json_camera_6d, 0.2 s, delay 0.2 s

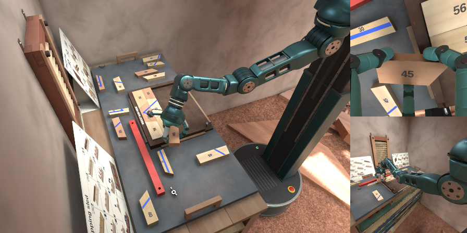R -17 79 982, -8 73 68, 45 -58 68, 55, tips 0 -34 151, 29 17 151, -35 20 153. Base. Camera 872, 1 -69 -72
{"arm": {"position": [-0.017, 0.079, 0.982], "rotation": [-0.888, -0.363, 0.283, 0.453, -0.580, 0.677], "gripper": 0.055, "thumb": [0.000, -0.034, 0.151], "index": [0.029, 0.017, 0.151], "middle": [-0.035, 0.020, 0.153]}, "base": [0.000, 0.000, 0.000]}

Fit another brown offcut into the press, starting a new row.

{"arm": {"position": [0.004, 0.030, 1.052], "rotation": [-0.977, -0.175, 0.121, 0.207, -0.647, 0.734], "gripper": 0.040, "thumb": [0.000, -0.029, 0.150], "index": [0.021, 0.012, 0.148], "middle": [-0.020, 0.012, 0.149]}, "base": [0.000, 0.000, 0.000]}
